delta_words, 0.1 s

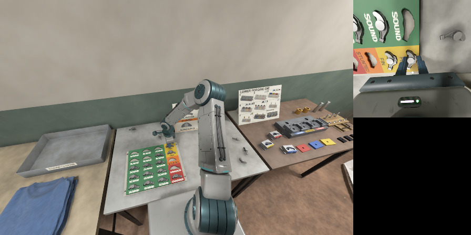R -55 759 525, 1 100 0, -26 0 97, 26. Base. Camera 787, 0 68 73, 100 0 0

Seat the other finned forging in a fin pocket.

R right 0 open 15 B500500500
